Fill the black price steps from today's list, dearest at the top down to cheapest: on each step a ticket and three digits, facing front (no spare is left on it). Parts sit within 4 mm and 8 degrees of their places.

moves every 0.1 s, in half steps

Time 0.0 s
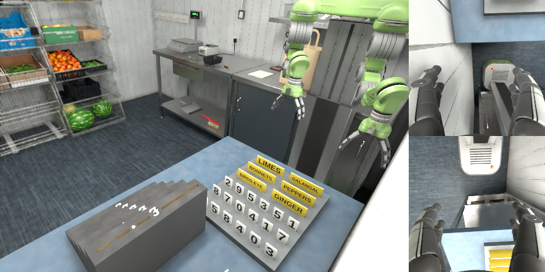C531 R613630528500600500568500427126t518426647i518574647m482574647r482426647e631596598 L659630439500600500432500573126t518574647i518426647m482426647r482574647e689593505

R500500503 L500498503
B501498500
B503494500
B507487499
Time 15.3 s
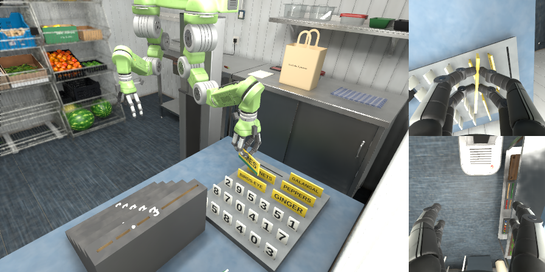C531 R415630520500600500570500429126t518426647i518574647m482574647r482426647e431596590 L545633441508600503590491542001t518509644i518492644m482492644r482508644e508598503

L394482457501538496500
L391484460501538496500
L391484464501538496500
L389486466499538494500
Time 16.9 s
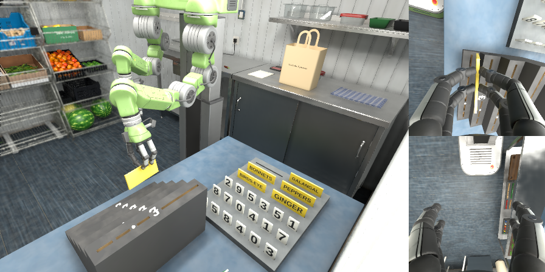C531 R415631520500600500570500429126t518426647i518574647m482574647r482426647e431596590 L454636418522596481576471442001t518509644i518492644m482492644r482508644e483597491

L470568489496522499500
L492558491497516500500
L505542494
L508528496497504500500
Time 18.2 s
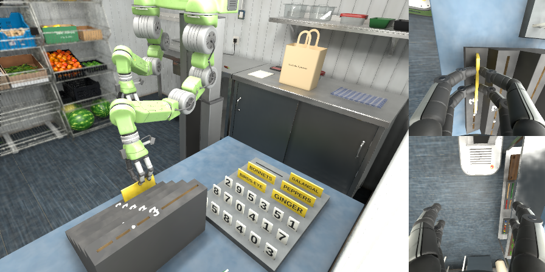C531 R415630520500600500570500429126t518426647i518574647m482574647r482426647e431596590 L453651416523595477569468436001t518509644i518492644m482492644r482508644e482605492

L499500504505500504500
L503498500510500510500
L507498495514500514500
L509500492516500515500
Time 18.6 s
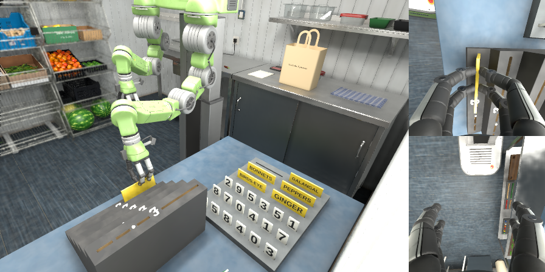C531 R415630520500600500570500429126t518426647i518574647m482574647r482426647e431596590 L453651416518597484571476434001t518509644i518492644m482492644r482508644e482604490

L510502490516500518500
L512508489518500519500
L513514490518500519500
L509512495513500513500
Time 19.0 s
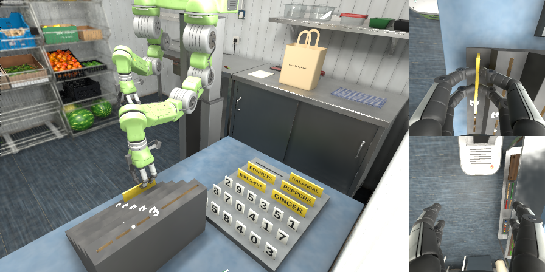C531 R415630520500600500570500429126t518426647i518574647m482574647r482426647e431596590 L455653414505600496573494432001t518509644i518492644m482492644r482508644e484602485

hold
hold
Li500518490m500518491
Lt500491496i500514493m500514494r500486493
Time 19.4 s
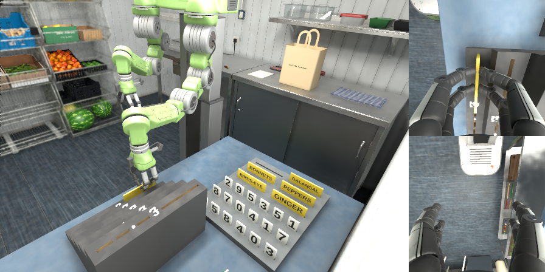C531 R415630520500600500570500429126t518426647i518574647m482574647r482426647e431596590 L455653414502600499573497432001t518509644i518492644m482492644r482508644e485602484

Lt500497499i500505498m500505498r500495498
Lt500501500i500499500m500499500r500501500
Lt500501500i500499500r500501500
Lt500502500i500498500m500498500r500502500
Lt500502500i500498500r500502500
Lm500498500
Lm500499500
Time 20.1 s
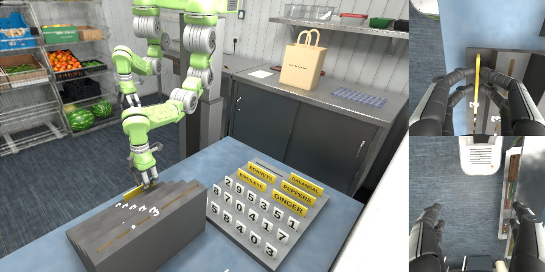C531 R415630520500600500570500429126t518426647i518574647m482574647r482426647e431596590 L455653414503600499573497432007t518512645i518489644m482489645r482511645e485602484

Lt500502501i500496501m500497501r500503501
Lt500503501i500495501m500496501r500504501
Lt500504502i500495502m500495502r500505502
Lt500503501
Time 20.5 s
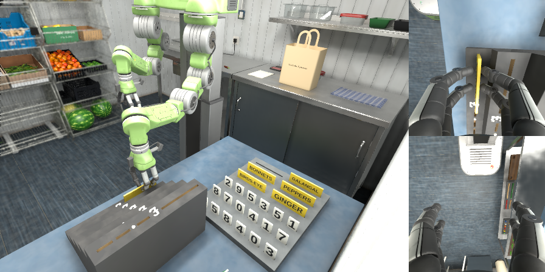C531 R415630520500600500570500429126t518426647i518574647m482574647r482426647e431596590 L455653414502600499573497432014t518515646i518485645m482485646r482514645e485602484

Lr500504502
Lr500504501
L500494503r500504501
L500488503i500501500m500501500r500501501
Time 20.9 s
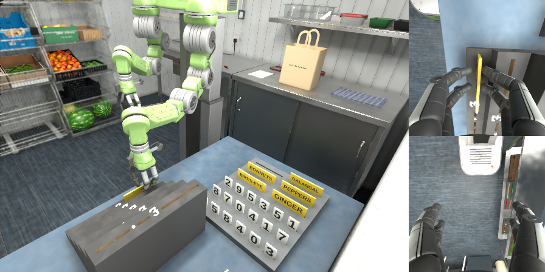C531 R415630520500600500570500429126t518426647i518574647m482574647r482426647e431596590 L455653414503600498573497432017t518517646i518483646m482483647r482516646e485601484

L509468505500496500500t500499500r500501500
L525450507500492500500r500499500
L554444512500482500500
L582450519500472500500
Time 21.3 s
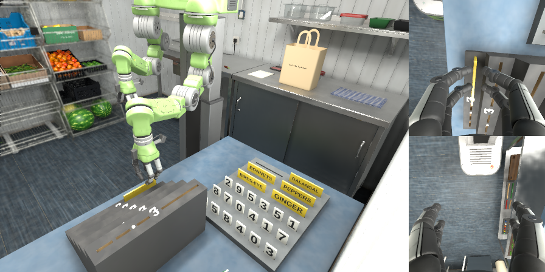C531 R415630520500600500570500429126t518426647i518574647m482574647r482426647e431596590 L460645415503600498577497437015t518516646i518484646m482484647r482517647e487598486

L602460520500466500500
L610472516502464501500
L612480513503462500500
L615484510503458500500e532494515
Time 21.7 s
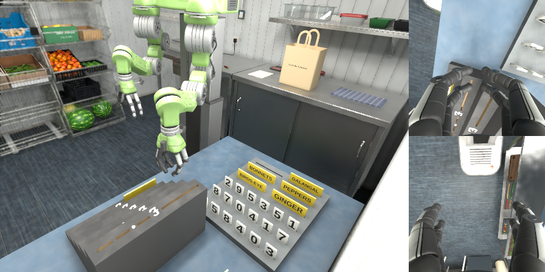C531 R415630520500600500570500429126t518426647i518574647m482574647r482426647e431596590 L483638419502600499591498459015t518516646i518484646m482484647r482516647e495595492

L616490508501456498500e529498508
L614492504500456500500e527496504
L614496501500456500500e528494497
L615498500500456500500e529496490
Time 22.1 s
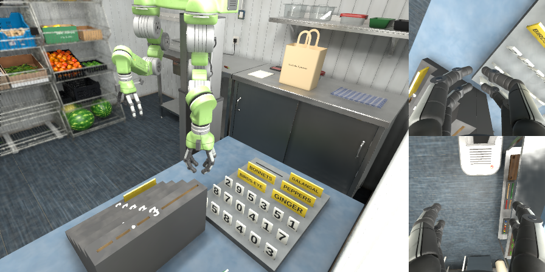C531 R415630520500600500570500429126t518426647i518574647m482574647r482426647e431596590 L507636419501600500599499490015t518516646i518484646m482484647r482516647e501594493

L615502497501456498500e531496484
L615504494501456498500e533498478
L614506491498456499500
L614508488498456499500
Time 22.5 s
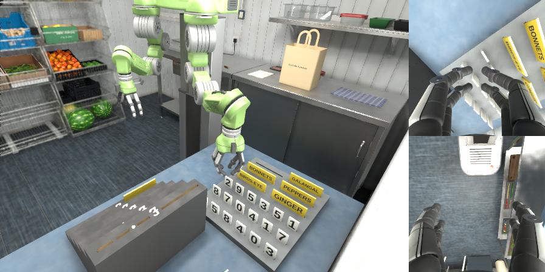C531 R415630520500600500570500429126t518426647i518574647m482574647r482426647e431596590 L531637418500600501598500522015t518516646i518484646m482484647r482516647e509594489

L612512484498458499500
L612514482498458499500
L611518479498460499500
L608520476500462497500
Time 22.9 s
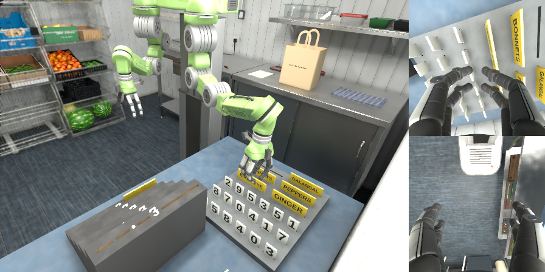C531 R415630520500600500570500429126t518426647i518574647m482574647r482426647e431596590 L555641414499600501586500551015t518516646i518484646m482484647r482516647e520592480

L602522474500466497500
L592522474497468498500
L571522478497476498500
L551518484497484498500
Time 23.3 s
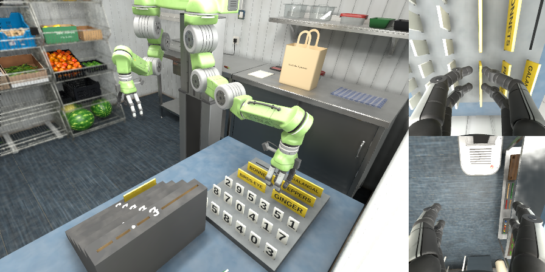C531 R415630520500600500570500429126t518426647i518574647m482574647r482426647e431596590 L575646409499600501572500569015t518516646i518484646m482484647r482516647e532589472

L532516489497492498500
L518514494
L507508498
hold
